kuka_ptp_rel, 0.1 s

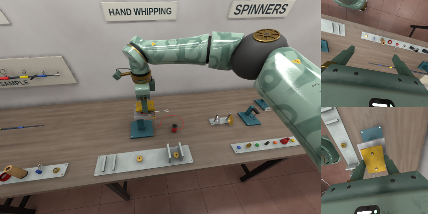R joints 112 5 -105 71 -103 97 -55, 545 2 174, -1 0 -100, 100 -1 -1, 53. L joints 150 86 -117 116 156 -139 85, 373 430 283, 0 0 -100, 0 100 0, 110. Torso joints 268. Base. Head -8 45. Camera 176 -11 525, 70 -10 -71, -14 -99 0

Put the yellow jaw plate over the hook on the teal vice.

R: PTP_REL {A1 -0.03, A2 0.03, A3 0.00, A4 0.10, A5 -0.03, A6 -0.06, A7 0.10}
R: GRIP(43.2)
L: PTP_REL {A1 0.04, A2 0.03, A3 0.01, A4 0.06, A5 0.07, A6 -0.07, A7 0.09}
